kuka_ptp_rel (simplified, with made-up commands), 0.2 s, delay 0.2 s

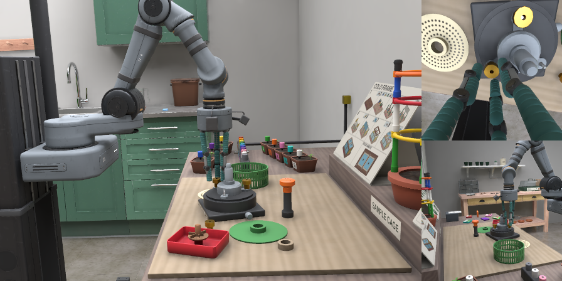R joints -18 23 17 133 -9 36 112, 473 27 108, 0 0 -100, 81 -58 0, 31. Torso joints 744. Base. Camera 514 -1223 439, -4 98 -18, 100 4 -4

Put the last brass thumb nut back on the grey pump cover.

PTP_REL {A1 1.40, A2 -1.60, A3 -2.33, A4 -0.02, A5 -0.78, A6 2.77, A7 -6.62}
GRIP(30.8)
